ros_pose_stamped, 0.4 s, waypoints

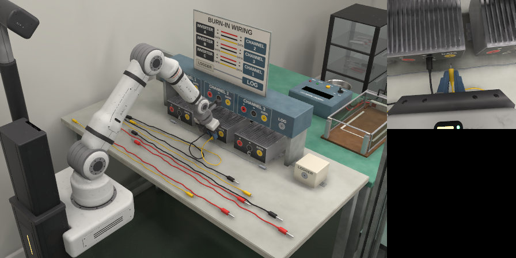R 692 -24 55, 43 -1 -90, -3 -100 0, 11. Camera -623 -1156 1173, 61 59 -53, 69 -73 -1
pose: {position: {x: 0.6923, y: -0.0240, z: 0.0555}, orientation: {x: 0.975, y: -0.013, z: 0.221, w: 0.002}}
gripper: {position: 0.0112}

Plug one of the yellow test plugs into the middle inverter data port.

pose: {position: {x: 0.6951, y: -0.0241, z: 0.0495}, orientation: {x: 0.975, y: -0.018, z: 0.223, w: 0.002}}
gripper: {position: 0.0000}
